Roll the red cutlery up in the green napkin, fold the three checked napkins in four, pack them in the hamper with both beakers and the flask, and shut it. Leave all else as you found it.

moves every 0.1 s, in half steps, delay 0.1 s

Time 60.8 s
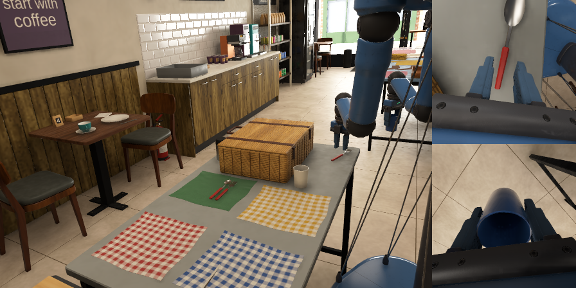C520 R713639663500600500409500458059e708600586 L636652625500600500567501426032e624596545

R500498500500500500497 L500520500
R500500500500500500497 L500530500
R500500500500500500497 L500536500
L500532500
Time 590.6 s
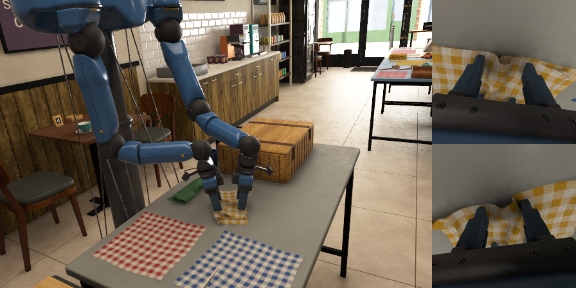C520 R489661524519598500500500600050e398596529 L509661525481598499501499400058e474584587

hold
hold
hold
R500502500500498500494 L498504500500500500494
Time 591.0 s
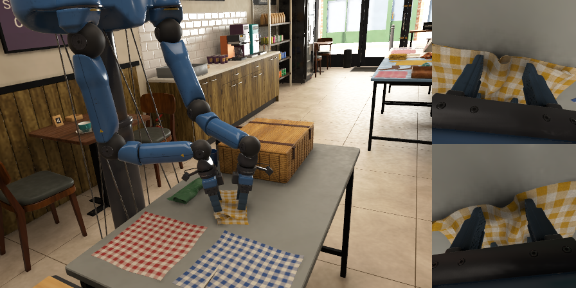C520 R489661524519598500500500600060e398596529 L509661524481598499501499400060e474584587

hold
R500502498500500500497 L500504500500500502493
L500504502500500502504
hold
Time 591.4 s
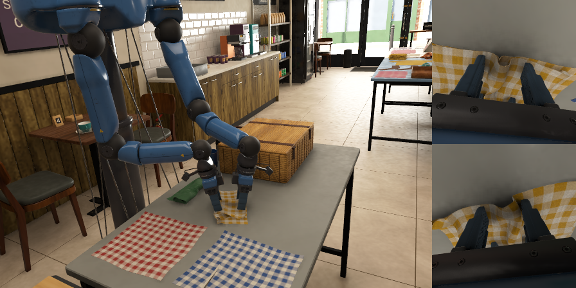C520 R489661524519598501499500600051e398596529 L509661524481598499501500400053e474584587

L500504500
R500502500500500500495 L500504500500500500493
hold
hold
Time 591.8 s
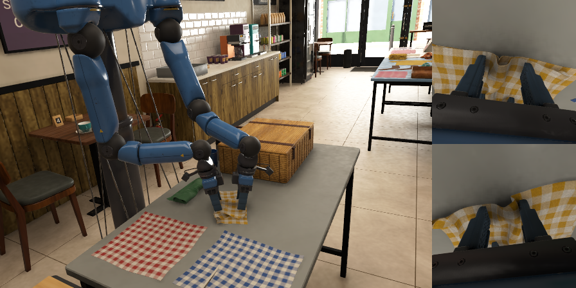C520 R489661524519598501499500600046e398596529 L509661524481598499501500400054e474584587

hold
hold
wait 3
R500502500500500502490 L500504502500500500490
R500502500500500502490 L500504502500500500490
